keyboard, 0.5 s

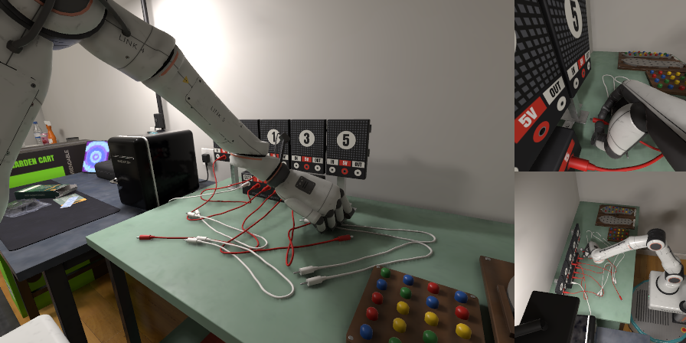R 182 319 611, 37 82 43, 75 0 -66, 0, tips 25 53 154, 26 79 156, 10 62 95, -14 58 85, -30 58 77. Base. Camera 1097, -2 28 96, 100 6 0

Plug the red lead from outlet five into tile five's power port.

> a6 r22 s8 thumb 0 -1 0 index 0 1 0 middle 0 2 -4 ring 0 2 -4 little -1 1 -4
